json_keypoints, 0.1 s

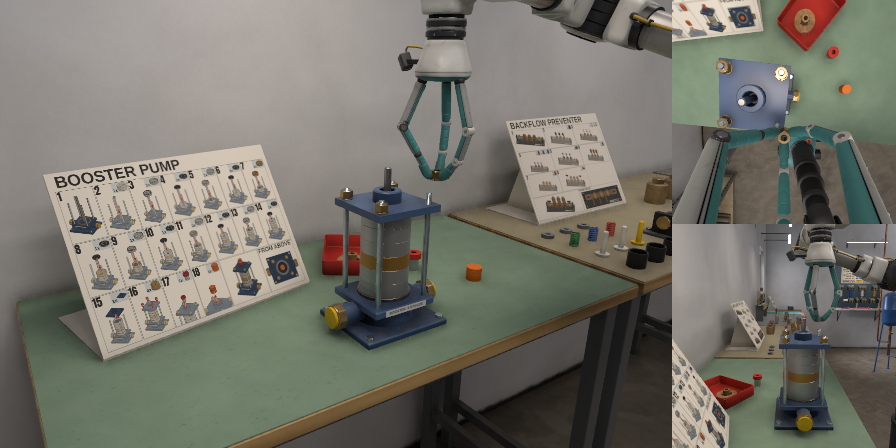R 436 151 267, -1 0 -100, -48 -88 0, 13, tips 0 -13 198, 12 7 198, -11 6 199. Camera -149 811 458, 75 -58 -31, -61 -79 1
{"arm": {"points": [436.4, 151.0, 387.3, 443.7, 165.8, 267.2, 427.6, 136.5, 267.3], "thumb": [0.0, -13.4, 198.0], "index": [11.6, 6.9, 198.3], "middle": [-10.8, 6.3, 198.8]}}

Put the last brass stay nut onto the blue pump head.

{"arm": {"points": [436.3, 163.2, 382.2, 438.3, 173.9, 262.3, 433.7, 154.4, 262.1], "thumb": [0.0, 1.8, 192.9], "index": [-7.6, -4.0, 189.4], "middle": [9.9, -6.0, 189.8]}}
